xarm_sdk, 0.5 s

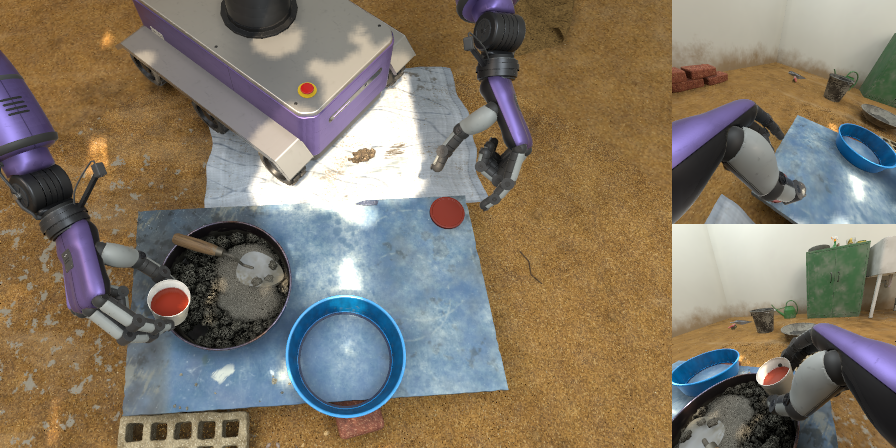R 395 -711 231, 65 31 -69, 61 -75 24, 68, tips 26 33 218, 41 130 219, 11 126 219, -18 75 98, -39 74 89. L 719 -72 256, -6 -74 -67, -100 9 0, 77, tips 26 -11 218, 27 -153 219, 11 -76 130, -17 -70 116, -37 -68 104. Camera 833 -685 1242, -25 32 -91, 77 64 1
right.set_servo_cartesian([394.8, -711.2, 230.8, 160.5, -42.8, 52.6])
right.set_gripper_position(345)
right.move_thumb(26.4, 33.5, 217.7)
right.move_index(41.4, 130.2, 219.4)
right.move_middle(11.1, 125.7, 219.0)
right.move_ring(-17.8, 75.4, 97.6)
right.move_little(-39.1, 73.7, 88.6)
left.set_servo_cartesian([718.7, -71.8, 256.0, -180.0, -47.8, -95.1])
left.set_gripper_position(392)
left.move_thumb(26.4, -10.6, 218.0)
left.move_index(26.6, -152.7, 219.0)
left.move_middle(10.9, -75.8, 130.3)
left.move_ring(-17.3, -70.3, 115.7)
left.move_little(-37.2, -68.5, 104.1)

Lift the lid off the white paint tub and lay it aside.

right.set_servo_cartesian([393.7, -715.3, 239.6, 150.5, -25.6, 57.9])
right.set_gripper_position(269)
right.move_thumb(28.4, 67.5, 210.7)
right.move_index(40.4, 114.2, 216.4)
right.move_middle(10.1, 107.6, 214.0)
right.move_ring(-18.2, 75.9, 97.2)
right.move_little(-38.3, 73.6, 88.6)
left.set_servo_cartesian([718.8, -71.5, 256.0, -179.9, -47.8, -95.1])
left.set_gripper_position(394)
left.move_thumb(26.5, -10.7, 218.0)
left.move_index(26.6, -152.8, 219.0)
left.move_middle(10.9, -75.8, 130.4)
left.move_ring(-17.4, -70.2, 115.2)
left.move_little(-36.6, -68.5, 104.0)
